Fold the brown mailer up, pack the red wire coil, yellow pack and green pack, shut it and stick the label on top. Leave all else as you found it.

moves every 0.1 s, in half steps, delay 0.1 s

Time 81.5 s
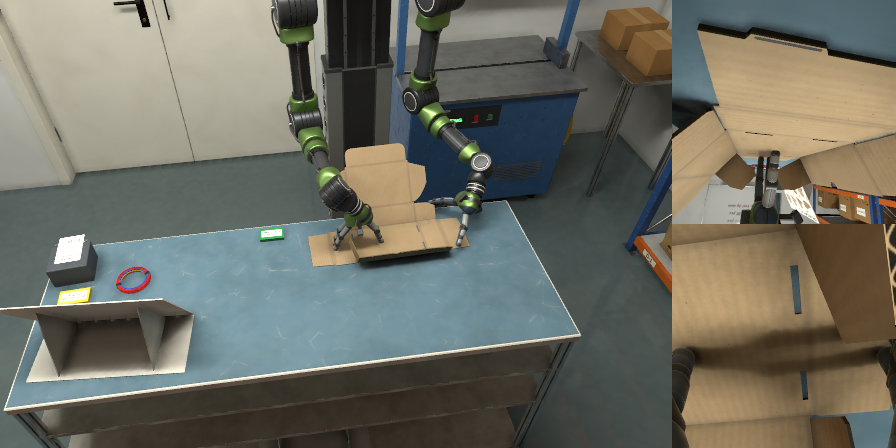C544 R512808550500600499401500487126t500425645i512575646m488576646e470743630 L582807567432571480528500404126t500602627i512398629m488398629e571743664

L479508495
Rt500505502i500494502m500495502 L485504490
Rt500507503i500493503m500493503 L492502483
Rt500509503i500492503 L498500477
Rm500492503 L499502476
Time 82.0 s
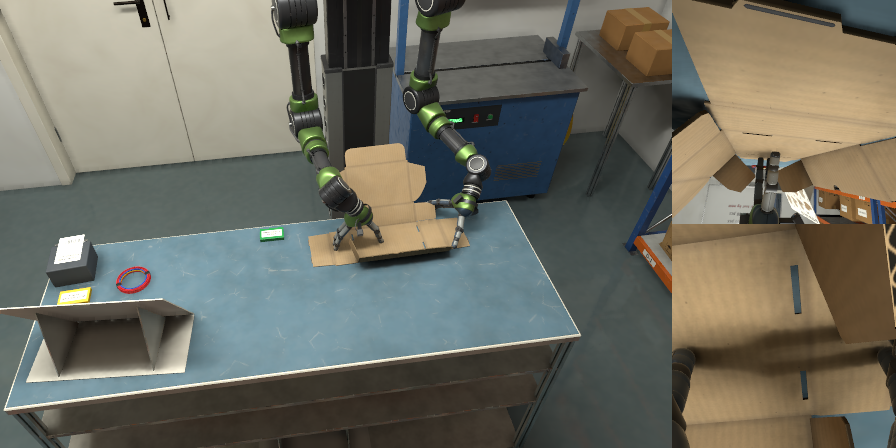C544 R512808550500600500401500487126t500425646i512575646m488576646e470743630 L580808566432571480528500404126t500602627i512398629m488397628e571743665

Rt500508503 L499502476
Rt500507503i500493503m500493503 L499502473
Rt500506503 L501502475
Rt500506502i500494502m500494502 L499502476500500500500
Rt500505502 L495500483500508500500m500501501
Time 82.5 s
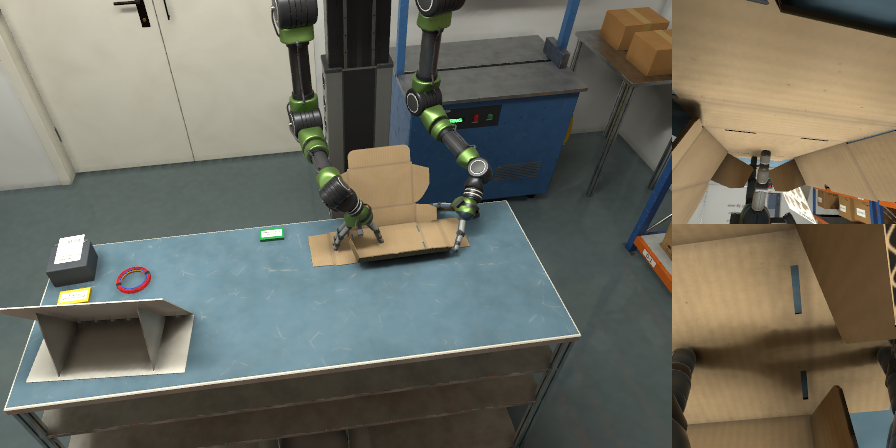C544 R512808550500600500401500487126t500425646i512575646m488576646e470743630 L580808561432571480528500404126t500602627i512398629m488397628e573743662

Ri500495502m500495502 L490498487500514500500
L486498491499520499500
Rt500504502m500496502 L485498493500522500500
Rt500505502m500495502 L487498495500518500500
Rt500506502i500494502m500494502
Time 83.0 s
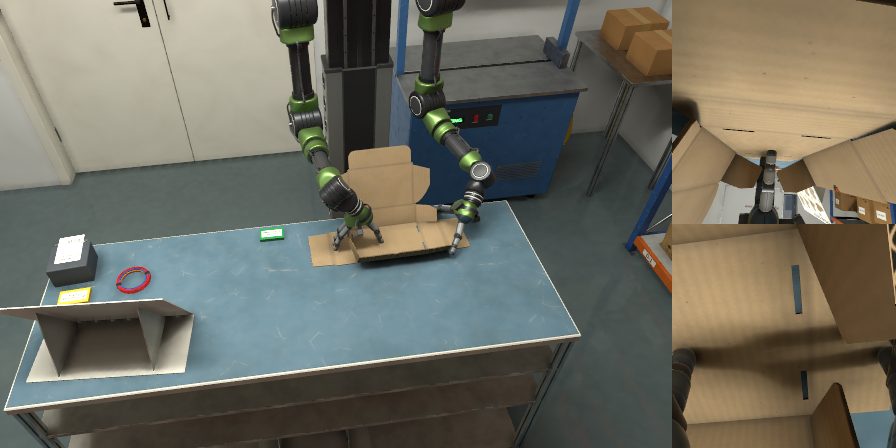C544 R512808550500600499401500488126t500425646i512576646m488576646e470743630 L578808559430570487518500402126t500603627i512398629m488398629e576744657

Ri500493503 Lm500501501
hold
Rm500493503
Lm500501500
Rt500504502i500493503 L492498500t500491506i500509505m500500499
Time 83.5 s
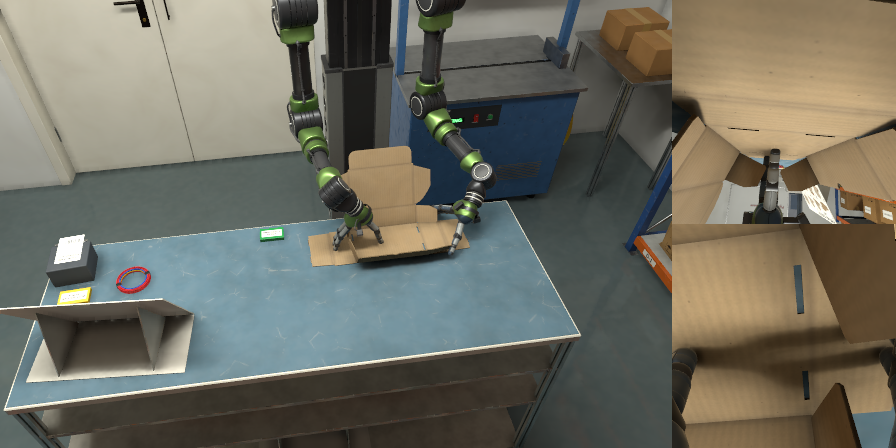C544 R512808550501600499401501488126t500426646i512577645m488577645e470743630 L578808559430570488517500401126t500603627i512398629m488398629e576744656

Rm500494503 L490496498t500487509i500513508
Rt500503501i500494502m500495502 L489494500t500491507
Rt500502501i500495502 L487494501501506501500t500504498i500511507m500497498
L494490500t500507495i500511507
Rt500502501i500496502m500496502 L497488500i500513508
